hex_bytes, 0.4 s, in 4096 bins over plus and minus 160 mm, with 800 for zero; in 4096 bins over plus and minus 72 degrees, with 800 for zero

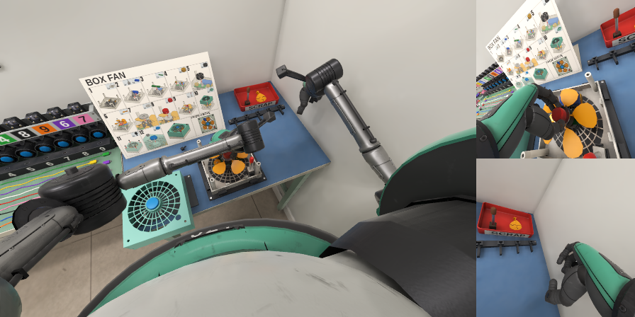R 226 470 494, -1 100 1, 36 0 93, 20, tips 17 22 106, 17 72 108, 6 43 75, -10 40 66, -21 39 60. L -34 536 342, 1 100 0, 73 -1 -68, 24, tips 15 -28 124, 24 -66 125, 6 -67 125, -10 -40 64, -21 -39 58. Base. Head -15 59. Camera 1435, 0 86 51, 100 0 0

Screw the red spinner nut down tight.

800800800800800800C9C8008008008008008008008008008008008008008008007E780680C7FE7F8D94E9E8067C27EB80181F7FB8008148018017FC7D47FD7F67D8800800800800800
